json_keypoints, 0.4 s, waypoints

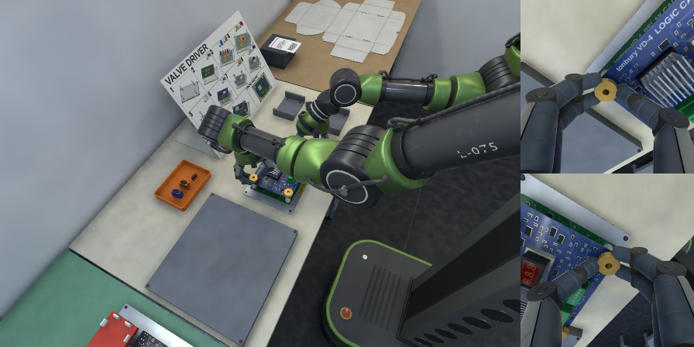R 456 -75 48, -2 0 -100, -81 -58 2, 13, tips 0 -16 145, 12 14 146, -12 15 146. L 563 84 47, 1 0 -100, -80 -60 -1, 13, tips 0 17 144, 12 -15 145, -12 -13 145. Base. Camera 283 507 766, 30 -50 -81, -88 -46 -5
{"right": {"points": [458.1, -74.3, 168.0, 469.1, -65.0, 47.7, 442.2, -84.4, 48.3], "thumb": [0.0, -16.2, 145.2], "index": [11.5, 13.6, 146.1], "middle": [-11.5, 14.5, 145.9]}, "left": {"points": [561.4, 84.4, 166.7, 549.3, 74.3, 46.5, 576.1, 94.4, 46.8], "thumb": [0.0, 16.5, 144.5], "index": [11.5, -14.6, 145.3], "middle": [-11.5, -13.5, 145.1]}, "base": [0.0, 0.0, 0.000]}

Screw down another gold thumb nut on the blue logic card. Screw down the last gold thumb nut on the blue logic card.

{"right": {"points": [456.0, -73.9, 169.5, 464.8, -69.3, 49.5, 447.1, -78.7, 49.5], "thumb": [0.0, 1.4, 137.4], "index": [11.5, 1.9, 141.4], "middle": [-11.5, 3.6, 141.5]}, "left": {"points": [561.9, 83.3, 168.6, 553.9, 79.0, 48.5, 571.5, 88.6, 48.7], "thumb": [0.0, 1.9, 138.5], "index": [11.5, -4.0, 141.4], "middle": [-11.5, -5.2, 142.2]}, "base": [-0.1, 0.1, 0.000]}
